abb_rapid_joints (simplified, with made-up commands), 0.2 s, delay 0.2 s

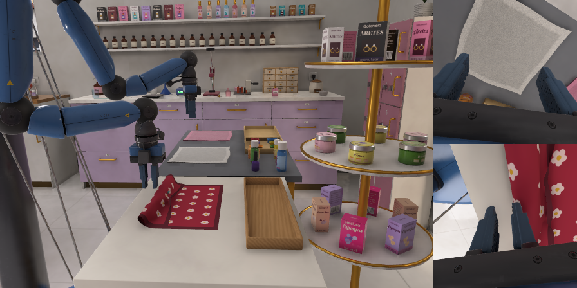R joints -18 -15 108 0 -93 124, 326 -133 55, 0 0 -100, 96 -27 0, 22. L joints 11 16 99 0 -115 -11, 510 301 196, 0 0 -100, 0 100 0, 94. Torso joints 795. Base. Camera 348 -1055 407, 19 95 -25, 98 -20 -2
T_ROB_R: MoveAbsJ [-18.5,-15.2,108.1,0.1,-93.0,124.4], v10, fine, tool0;
T_ROB_R: g_MoveTo 21.7;
T_ROB_L: MoveAbsJ [11.2,15.9,98.9,0.0,-114.8,-11.2], v10, fine, tool0;
T_ROB_L: g_MoveTo 94.0;
Set_torso [795.0];
Set_base [0.0,0.0,0.0];

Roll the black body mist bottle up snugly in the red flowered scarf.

T_ROB_R: MoveAbsJ [-14.0,-9.8,102.7,0.1,-92.8,120.0], v150, fine, tool0;
T_ROB_R: g_MoveTo 22.3;
Set_base [0.0,0.1,0.0];
